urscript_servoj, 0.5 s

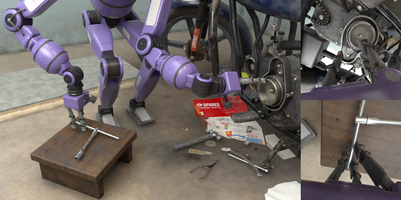R joints 7 49 -23 114 -162 56 -1, 232 -286 175, 2 2 -100, 67 -74 0, 9. L joints 66 -17 39 83 69 71 -44, 595 369 424, 3 99 -14, -74 -7 -67, 51. Torso joints 74. Camera 1525 -490 998, -81 35 -48, 39 92 0
servoj([0.1151, 0.8477, -0.3974, 1.9837, -2.8221, 0.9858, -0.0119]) # right
rq_move(236) # right
servoj([1.1504, -0.2985, 0.6816, 1.4551, 1.1958, 1.2461, -0.7739]) # left
rq_move(154) # left
set_torso([0.074])

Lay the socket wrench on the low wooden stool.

servoj([0.1315, 0.8435, -0.4036, 1.9776, -2.8200, 1.0149, -0.0114]) # right
rq_move(186) # right
servoj([1.1482, -0.2956, 0.6783, 1.4493, 1.1892, 1.2498, -0.7633]) # left
rq_move(176) # left
